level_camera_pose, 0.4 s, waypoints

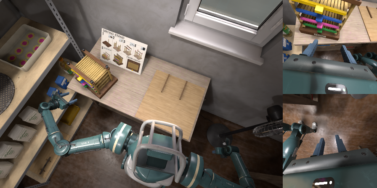R 597 1373 26, -11 99 -4, 99 10 -10, 36. L -512 1131 405, 48 65 59, 78 0 -62, 75. Base. Camera 1850, 0 93 36, 100 0 0
R649843256489599496599510490036 L372783351548565559578500438075 B500500500

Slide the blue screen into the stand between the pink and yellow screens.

done
